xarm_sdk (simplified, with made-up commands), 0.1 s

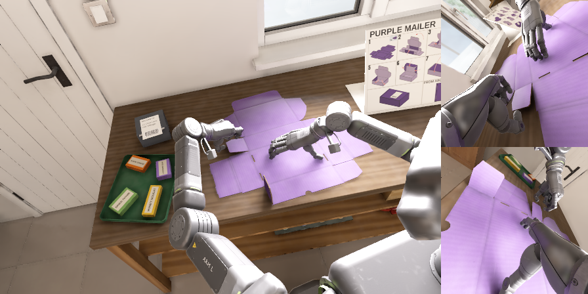R 527 -68 -3, 2 2 -100, 45 89 3, 96, tips 15 -37 105, 21 130 107, 4 129 109, -13 131 105, -31 125 83. L 671 119 29, 18 -18 -97, -19 96 -22, 28, tips 17 -18 106, 16 -77 108, 6 -44 75, -10 -40 66, -22 -39 60. Base. Camera 37 274 770, 65 -12 -75, -33 -93 -14
right.set_servo_cartesian([527.4, -67.5, -2.6, 178.3, 0.5, 153.2])
right.set_gripper_position(850)
right.move_thumb(15.1, -37.0, 105.2)
right.move_index(21.0, 129.8, 106.9)
right.move_middle(3.7, 128.8, 108.6)
right.move_ring(-12.6, 130.7, 104.5)
right.move_little(-30.9, 125.1, 83.2)
left.set_servo_cartesian([671.1, 119.2, 29.0, -167.4, 7.9, -167.0])
left.set_gripper_position(244)
left.move_thumb(16.6, -17.9, 106.2)
left.move_index(16.2, -77.5, 107.5)
left.move_middle(6.1, -43.6, 74.5)
left.move_ring(-9.8, -40.0, 65.8)
left.move_little(-21.5, -39.3, 60.0)
base.move(0.0, 0.0, 0.0)

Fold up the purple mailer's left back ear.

right.set_servo_cartesian([524.4, -69.6, -16.0, 180.0, -0.2, 153.4])
right.move_thumb(15.2, -31.2, 110.0)
right.move_index(21.5, 129.4, 106.8)
right.move_middle(4.8, 117.8, 114.6)
right.move_little(-31.1, 125.5, 83.7)
left.set_servo_cartesian([673.2, 112.5, 11.8, -164.3, 7.8, -166.6])
left.set_gripper_position(256)
left.move_thumb(15.8, -16.6, 106.9)
left.move_index(15.9, -77.6, 107.3)
left.move_middle(6.9, -43.5, 74.1)
left.move_ring(-10.0, -40.0, 66.0)
left.move_little(-21.3, -39.4, 60.1)
base.move(0.0, 0.2, 0.0)
